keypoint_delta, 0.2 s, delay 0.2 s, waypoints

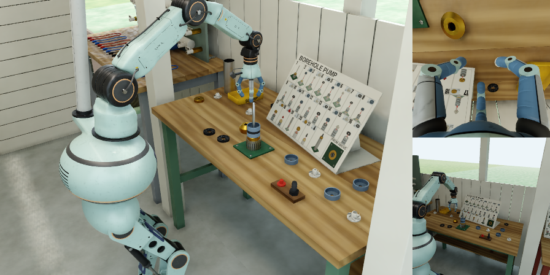R 152 755 1712, 0 100 -1, 3 1 100, 62, tips 0 -39 147, 34 20 147, -34 19 147. Base. Camera 880, -3 49 87, 100 6 0

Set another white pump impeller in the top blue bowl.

R504544570500500503500499503t500499500i500500500m500500500 B500500500
